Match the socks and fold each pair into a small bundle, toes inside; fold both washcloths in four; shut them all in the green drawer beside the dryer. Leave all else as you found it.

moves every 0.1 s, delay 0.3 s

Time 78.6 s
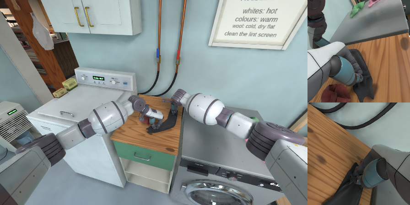C538 R537663430500600500520500598000t521548653i532564655m505561654e597591309 L502664390500600500405500469000t520452654i525435655m505440654e390611312 E509537

Rt500487500i499517500m500520502 L499499500t501516500i503480500m501478501
R500500502t500480501i499520500m500524502 L499499500t499523500i500476500m500471502
R500500502t501477500i499521499m500518500 Lt500525501i500477500m500480500
R500500502t500486500i499510499m500508499 L498499500t500513500i500489499m500489499
R500500502t500495500 L498498499t500504500
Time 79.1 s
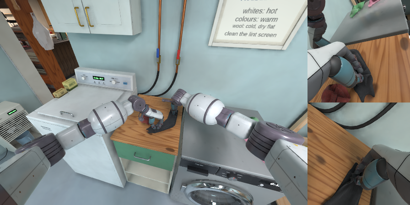C538 R537663431500600500520500598008t521545653i531572655m505574655e597591309 L501664390500600500405500469011t522457653i530425655m506425655e389611312 E509537

R500499502t500501500i500499500 L498496499
R500496501 L498495499
R500494500t500502500 L498495500
R500492500e502493502 L498496500
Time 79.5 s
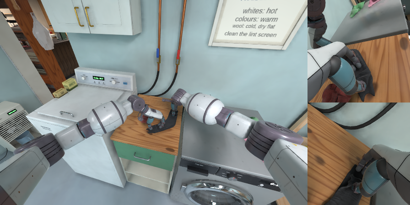C538 R537663432500600500520500598039t521527653i530587654m506586654e596591310 L501663389500600500405500469046t521475653i530409654m506409654e389610312 E509537

R500491500 L498496499
R503486500 L496497499501500498500
R505483499 L494499499501500497500
R507479499 L493500499501500496500
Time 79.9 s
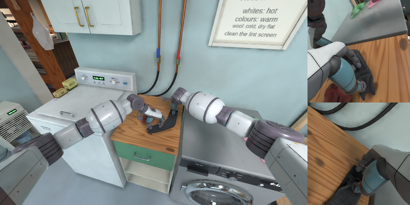C538 R537660432500600500520500598036t521530653i530586654m506586654e596590310 L500661389500600500405500468046t521475653i530409654m506409654e388610312 E509537

R506479500 L494499500501500496500
R503486500 L496501500501500497500
R501495500 L498501500
hold
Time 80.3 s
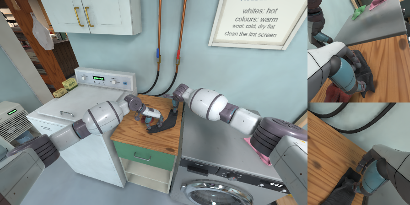C538 R539653432500600500520500598036t521530653i530586654m506586654e599586310 L498660389504600501405504469046t521475653i530409654m506409654e385610310 E509537

hold
hold
R507497497500501500500
R514493494500502500500
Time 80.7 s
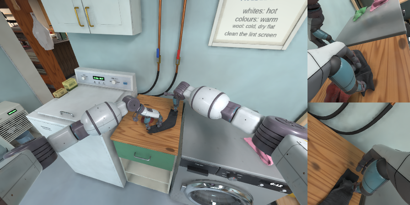C538 R540651432500600500520500598036t521530653i530586654m506586654e600585310 L497661389506600502405506469046t521475653i530409654m506409654e384610308 E509537

R525488490500503500500e522492491
R530485487500504500500e527489488
R538482483499504500500
R539481481499504500500
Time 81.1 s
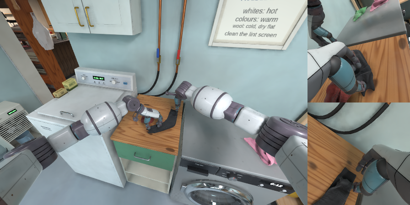C538 R544649430500600500522500598036t521530653i530586654m506586654e603585309 L497661389506600502405506469046t521475653i530409654m506409654e384610308 E509537

R542482480499505500500
R541485479500505500500
R541488478500505500500e532491476
R540490477499505500500
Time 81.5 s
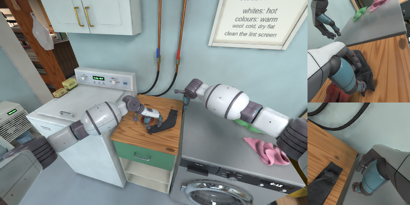C538 R558642423500600500527500596036t521530653i530586654m506586654e615581302 L497660389506600502405506469046t521475653i530409654m506409654e384610308 E509537

R540490476499505500500
R539492474499505500500
R539493473499505500500e528492471
R539492473499505500500e528491471
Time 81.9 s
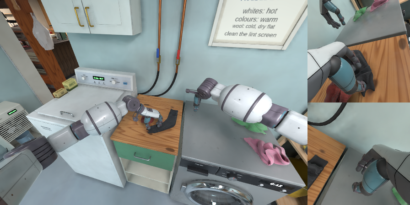C538 R574637414500600500534500594036t521530653i530586654m506586654e628578293 L497660389506600502405506469046t521475653i530409654m506409654e384610308 E509537

R539492472500505500500e527491469
R539494471499504500500e525493468
R539492471500504500500e524491466
R538493469499505500500e523491466
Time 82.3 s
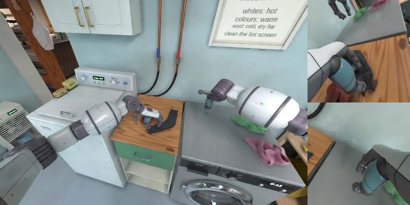C538 R590633404500600500541500591036t521530653i530586654m506586654e639575281 L497660389506600502405506469046t521475653i530409654m506409654e384610308 E509537

R537498466499505500500e522492465
R537496467499505500500
R537495466500505500500
R536497465499505500500
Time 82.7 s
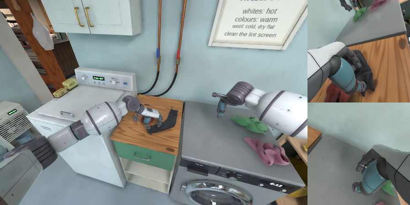C538 R606631391500600500547500589036t521530653i530586654m506586654e649572268 L497661389506600502405506469046t521475653i530409654m506409654e384610308 E509537

R534498466499504500500
R530498470499504500500
R524499476500503500500 L500500500
R517500483500502500500
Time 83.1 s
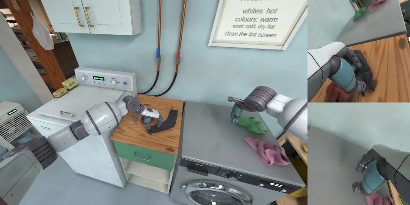C538 R620630377500600500552500585036t521530653i530586654m506586654e657569252 L497661389506600502405506469046t521475653i530409654m506409654e384611308 E509537

R509501491
R502500497
hold
hold
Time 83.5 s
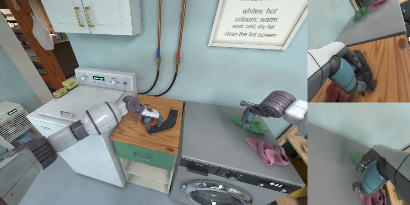C538 R629630368500600500555500583036t521530653i530586654m506586654e661566240 L497661389506600502405506469046t521475653i530409654m506409654e384611309 E509537

hold
hold
L502502500
L503504500
L504506501
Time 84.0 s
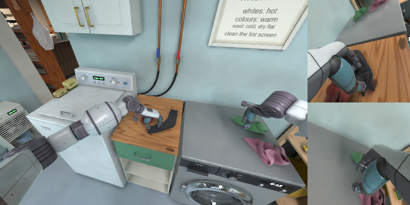C538 R629629368500600500555500583036t521530653i530586654m506586654e662566239 L497661389506600502405506469046t521475653i530409654m506409654e384610308 E509537

L504505501
hold
hold
hold
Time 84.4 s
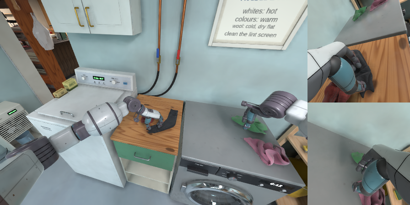C538 R629629368500600500555500583036t521530653i530586654m506586654e662566240 L498662389506600502405506469046t521475653i530409654m506409654e385611309 E509537

L500503500
L500506500
L500508500
L500507500
hold
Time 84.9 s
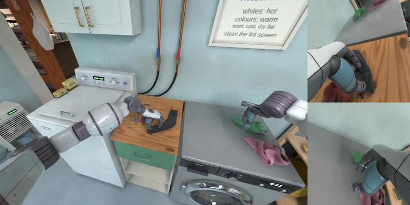C538 R629629368500600500555500583036t521530653i530586654m506586654e662566240 L499663390506600502405506469046t521475653i530409654m506409654e385612309 E509537

hold
hold
hold
Lt501497500m500501500
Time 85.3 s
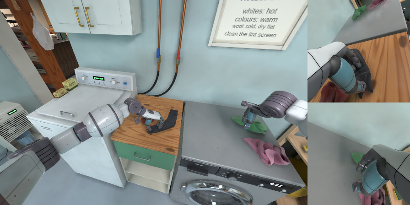C538 R629629368500600500555500583036t521530653i530586654m506586654e662566240 L499665390506600502405506469046t521475653i530409654m506409654e386612308 E509537

Lt500494500i500504500m500505500
hold
L500503501t500495500m500505500
Lt500495500i500503500m500505500
Li500503500m500505500
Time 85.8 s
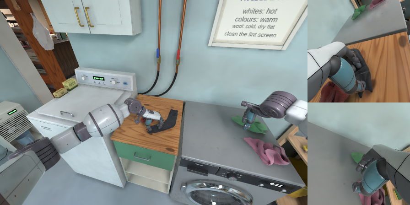C538 R629630368500600500555500583036t521530653i530586654m506586654e662566240 L499665389506600502405506469041t521473653i530411654m506412654e386612309 E509537

Lt500495500i500503500m500505500
Lt500495500i500503500m500505500
Lt500495500i500504500m500505500
Lt500495500m500505500
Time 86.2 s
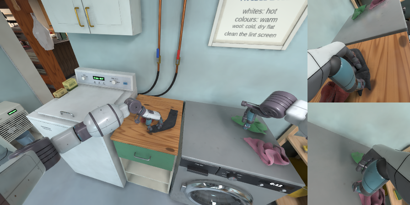C538 R629629368500600500555500583036t521530653i530586654m506586654e662566240 L499665390506600502405506469031t521468653i530415654m506418654e386612309 E509537

Lt500495500i500504500m500505500
Lt500495500i500504500m500505500
Lt501495500m500505500
Lt501495500i500504500m500505500
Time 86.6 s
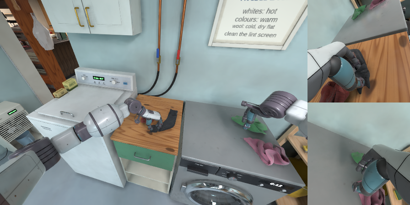C538 R629629368500600500555500583036t521530653i530586654m506586654e662566240 L499665390506600502405506469022t521463653i530418654m506423654e386612309 E509537

Lt500495500i500504501m500505500
Lt500495500m500505500
Lt500494500i500505500m500506500
Lt500494500i500507500m500506500
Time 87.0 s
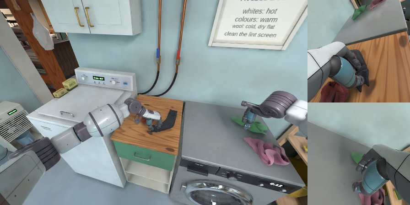C538 R629629368500600500555500583036t521530653i530586654m506586654e662566240 L499665390506600502405506469011t521458654i529423654m506429655e386612308 E509537

Lt500493499i500507499m500506499
Li500507499m500506499
Lt501497499i500508499m500502499
hold
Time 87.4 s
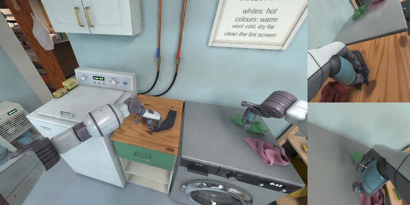C538 R629629368500600500555500583036t521530653i530586654m506586654e662566240 L499665390506600502405506469003t521454654i530428656m506434656e386613308 E509537

Lt501489497i500505498m500504498
Lt502478493i500511495m501508496
Lt503469488i499516492m501511495
Lt504468487i499519492m501512494
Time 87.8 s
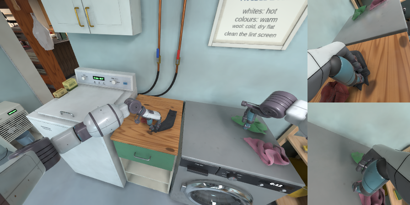C538 R629629368500600500555500583036t521530653i530586654m506586654e662566240 L499665390506600502405507469002t521455655i530432656m506435655e386613308 E509537

hold
L500503500
L501503500500500500500
L503503501500500499500
L503503501m502511495
L503503501500500499500
L503503501500500499500
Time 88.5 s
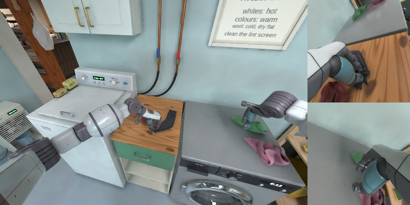C538 R629629368500600500555500583036t521530653i530586654m506586654e662566240 L499665390506600502405507469000t521452654i530432655m505436655e386613308 E509537

L504503501
L504503501501500499500
L503503501501500498500
L503503501
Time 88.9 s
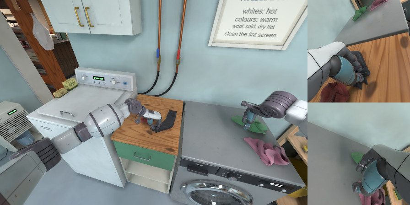C538 R629629368500600500555500583036t521530653i530586654m506586654e662566240 L500665390508600503405508469000t521453654i530432655m505436655e387613308 E509537

L503503501
L504503501500500499500
L504503500500500498500
L503503500
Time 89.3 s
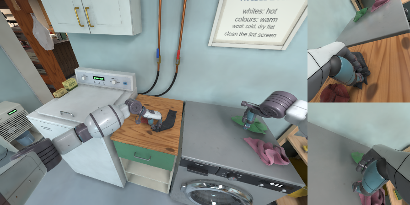C538 R629629368500600500555500583036t521530653i530586654m506586654e662566240 L501665391510599504406510469000t521453654i530432655m505436655e387614308 E509537

L502503500
hold
hold
hold
